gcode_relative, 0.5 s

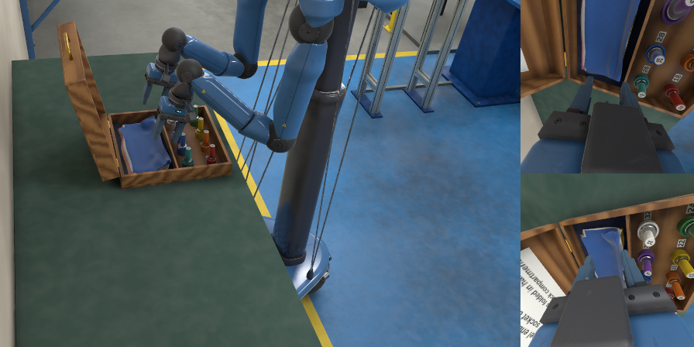R 406 -141 130, 29 -1 -96, -96 5 -29, 50. L 411 52 130, 29 -1 -96, -95 4 -29, 50. Base. Camera 736 1396 1162, -34 -69 -64, -93 35 11

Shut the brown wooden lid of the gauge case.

T1 G91 G1 X11.3 Y-9.0 Z-0.2
M100 (base) -10.8 8.2 0.0
